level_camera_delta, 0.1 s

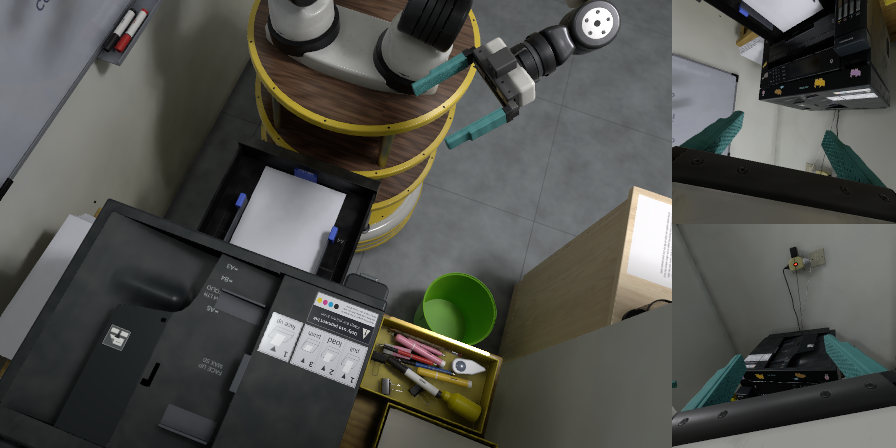R -204 571 664, 0 12 -99, -100 4 0, 110. L 203 717 488, -85 37 -38, 35 -14 -92, 110. Camera 1204, 5 93 37, 100 -6 0

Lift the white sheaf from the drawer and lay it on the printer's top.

R500500500 L484529495493513490500
